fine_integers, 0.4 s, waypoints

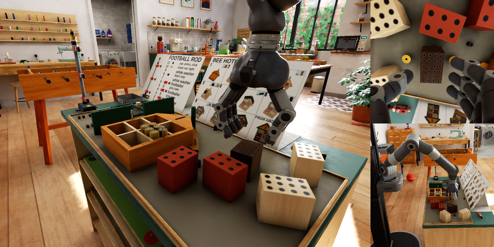R 599 -141 127, -1 2 -100, -13 99 3, 66, tips 0 -48 176, 30 41 178, 0 41 178, -30 41 178. Camera 186 -328 309, 67 65 -36, 69 -72 0
59879,-14113,12697,2112,-31295,-394,6551,0,-4767,17569,3034,4089,17760,0,4114,17782,-3034,4068,17758

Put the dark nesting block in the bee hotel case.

59827,-14123,12201,1984,-31320,-369,5984,0,-4329,17572,3034,4034,17784,0,3928,17807,-3034,3994,17783
